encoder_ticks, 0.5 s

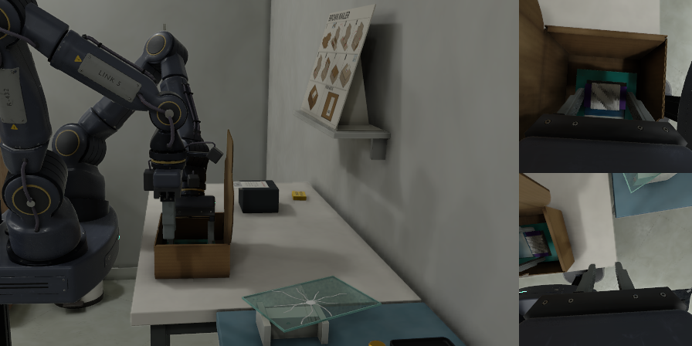R joints -6 0 -12 122 -24 59 7, 326 -289 153, 0 0 -100, 0 -100 0, 35. L joints -19 46 16 114 -23 21 -39, 361 -82 34, 0 -41 -91, -100 1 0, 78. Torso joints 469. Base. Camera 388 -1319 496, 10 97 -22, 99 -10 3
1984,2044,1917,3431,1778,2716,2124,35,1835,2569,2233,3342,1784,2286,1606,78,469,0,0,2048

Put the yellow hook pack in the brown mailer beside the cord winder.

1984,2043,1917,3431,1778,2716,2124,35,1841,2532,2257,3338,1800,2329,1604,89,469,0,0,2048
